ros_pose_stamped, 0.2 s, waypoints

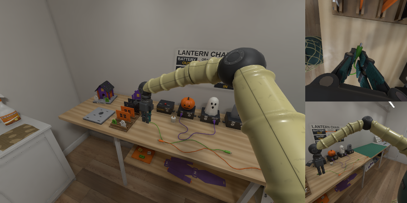R 819 132 83, 1 0 -100, 91 -42 1, 12. Base. Camera 140 11 613, 86 10 -49, 12 -99 0
pose: {position: {x: 0.8186, y: 0.1325, z: 0.0826}, orientation: {x: 0.843, y: 0.539, z: 0.004, w: 0.001}}
gripper: {position: 0.0123}
base: {forward: 0.0000, left: 0.0000, turn_left: 0.000}

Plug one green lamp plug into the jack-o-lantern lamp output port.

pose: {position: {x: 0.8297, y: 0.0731, z: 0.0903}, orientation: {x: 0.906, y: 0.424, z: 0.000, w: 0.000}}
gripper: {position: 0.0005}
base: {forward: -0.0001, left: 0.0000, turn_left: 0.000}
